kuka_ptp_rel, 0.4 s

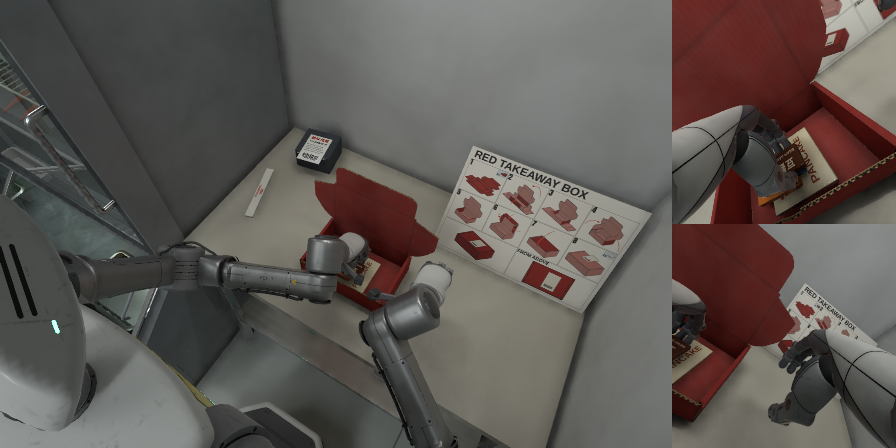R joints 16 40 -35 127 6 -80 53, 577 -235 953, 18 0 -98, 98 -1 18, 57, tips 13 14 134, 25 87 136, 7 87 135, -11 87 131. L joints 36 11 -60 95 2 -87 70, 598 -40 857, 0 0 -100, -100 0 0, 36, tips 14 -25 134, 25 -77 135, 7 -77 135, -11 -77 131. Torso joints 810. Base. Camera 119 -300 1827, 48 32 -82, 53 -85 -2

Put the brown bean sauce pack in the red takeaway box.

L: PTP_REL {A1 -0.04, A2 0.10, A3 0.10, A4 -0.09, A5 0.04, A6 0.20, A7 -0.11}
L: GRIP(21.0)
